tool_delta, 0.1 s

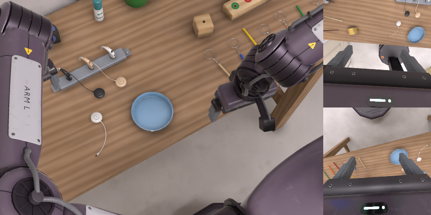R 201 1067 417, -4 100 2, -93 -3 -37, 99. L -223 972 396, 0 100 0, 86 0 51, 110. Camera 1336, 4 93 36, 100 -4 0

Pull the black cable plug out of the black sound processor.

R467535513492492534474 L501500500
